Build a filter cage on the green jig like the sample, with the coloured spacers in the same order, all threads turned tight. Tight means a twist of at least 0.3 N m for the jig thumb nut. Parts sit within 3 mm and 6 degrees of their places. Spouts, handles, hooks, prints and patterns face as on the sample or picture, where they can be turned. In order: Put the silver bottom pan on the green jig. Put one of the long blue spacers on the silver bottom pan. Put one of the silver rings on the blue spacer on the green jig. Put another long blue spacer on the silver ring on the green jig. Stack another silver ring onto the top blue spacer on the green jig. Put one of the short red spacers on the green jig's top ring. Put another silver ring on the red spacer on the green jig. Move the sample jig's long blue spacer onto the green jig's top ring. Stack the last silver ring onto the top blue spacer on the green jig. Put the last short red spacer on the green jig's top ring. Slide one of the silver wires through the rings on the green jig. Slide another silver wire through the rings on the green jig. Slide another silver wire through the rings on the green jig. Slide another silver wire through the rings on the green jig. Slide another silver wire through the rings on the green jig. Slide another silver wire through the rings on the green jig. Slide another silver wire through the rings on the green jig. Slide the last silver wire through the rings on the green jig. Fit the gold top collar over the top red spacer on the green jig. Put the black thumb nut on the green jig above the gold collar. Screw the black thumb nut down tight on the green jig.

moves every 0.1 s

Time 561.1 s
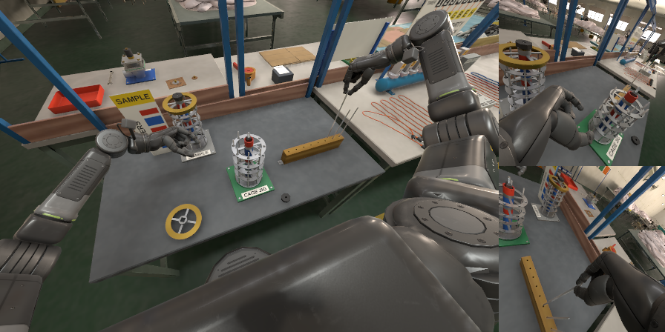C555 R592582396496600503417495555000t515538624i517554626m507544567r490541560l478540554e610559312 L452609349581558487484500401029t515484625i515424625m506456574r490460566l479461560e389591256 E479554

R468463489
R462466487
R458468485
R453469483500500501500
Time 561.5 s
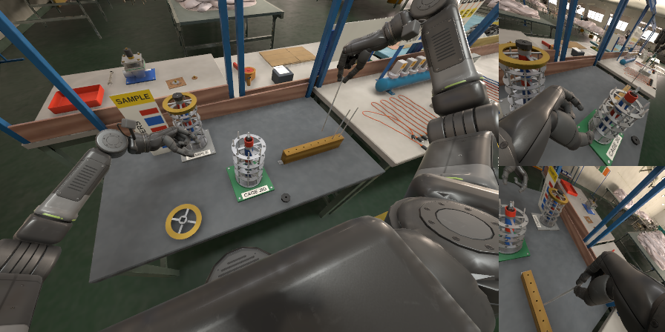C555 R578568392496600503417495555000t515538624i517554626m507544567r490541560l478540554e610557313 L452609349581558487484500401029t515484625i515424625m506456574r490460566l479461560e389591256 E479554

R450471483
R448472483
R447472482
R447473482
